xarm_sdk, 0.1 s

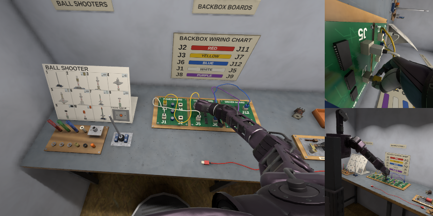R 579 -309 874, 82 -17 -55, 22 98 2, 4, tips 13 29 104, 15 53 105, 6 38 52, -9 36 47, -19 36 43. Base. Camera 121 -16 1526, 58 -11 -81, -19 -98 0
arm.set_servo_cartesian([578.6, -309.1, 874.1, 177.4, 56.4, 165.3])
arm.set_gripper_position(38)
arm.move_thumb(13.2, 29.2, 104.4)
arm.move_index(14.7, 52.7, 105.5)
arm.move_middle(5.5, 38.1, 52.4)
arm.move_ring(-8.9, 36.1, 46.9)
arm.move_little(-18.6, 35.5, 42.9)
base.move(0.0, 0.0, 0.0)

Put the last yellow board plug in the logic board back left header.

arm.set_servo_cartesian([578.7, -311.0, 868.1, 177.2, 56.4, 164.8])
arm.set_gripper_position(0)
arm.move_thumb(17.2, 49.9, 96.4)
arm.move_index(16.9, 29.8, 95.4)
arm.move_middle(5.5, 38.2, 52.3)
arm.move_ring(-9.1, 36.3, 46.8)
arm.move_little(-18.2, 35.5, 43.0)
base.move(0.0, 0.1, 0.0)
